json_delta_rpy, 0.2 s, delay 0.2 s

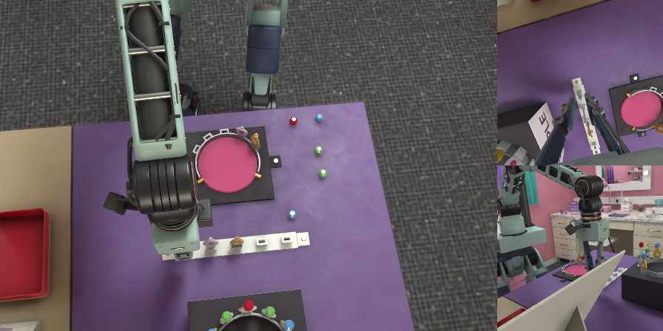R 656 34 72, -1 1 -100, -97 -23 0, 24. Camera 866 126 947, -38 0 -93, -11 99 4

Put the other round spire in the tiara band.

{"arm": {"position": {"x": -0.1, "y": 0.0, "z": -6.5}}}
